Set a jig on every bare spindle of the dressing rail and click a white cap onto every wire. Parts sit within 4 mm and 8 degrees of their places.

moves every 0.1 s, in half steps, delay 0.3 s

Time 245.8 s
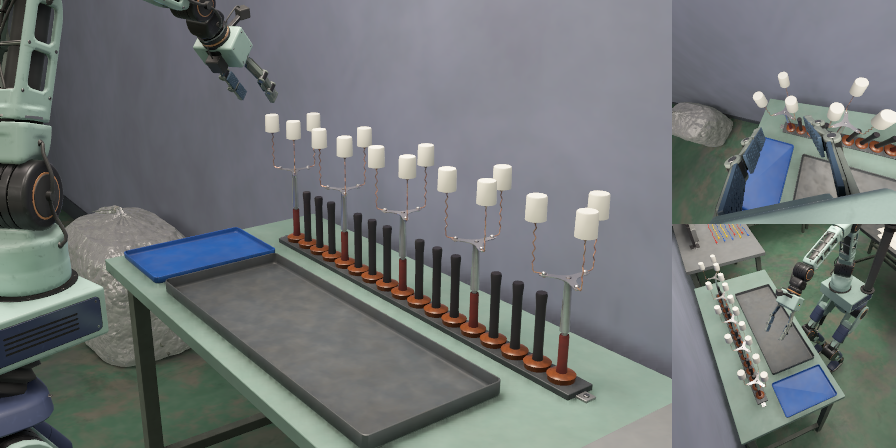C519 R454570693534571562588500452070e386500577

hold
hold
hold
hold
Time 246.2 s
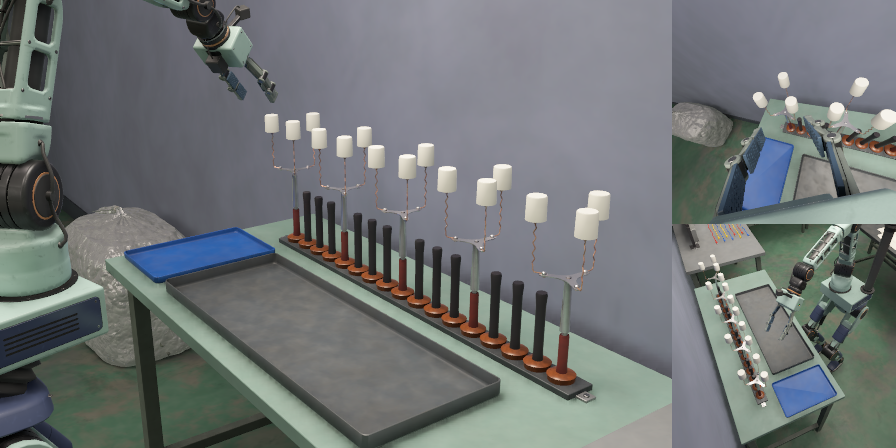C519 R454570693534571562588500452070e386500577

hold
hold
hold
hold
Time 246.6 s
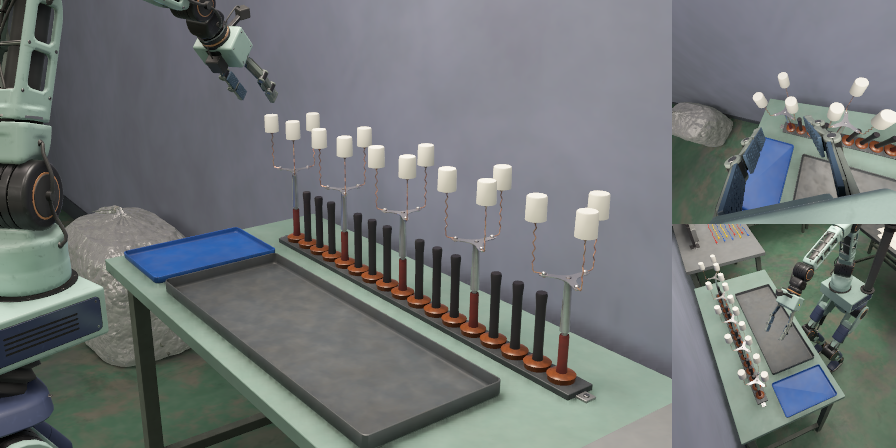C519 R454570693534571562588500452070e386500577

hold
hold
hold
hold
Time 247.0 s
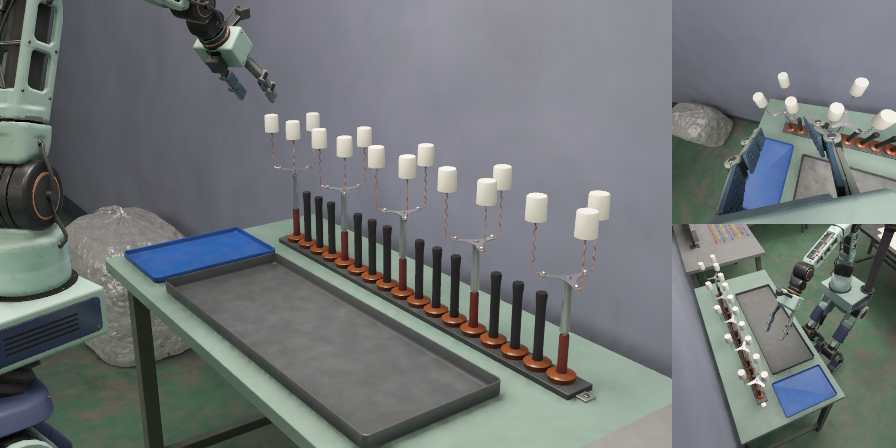C519 R454570693534571562588500452070e386500577

done
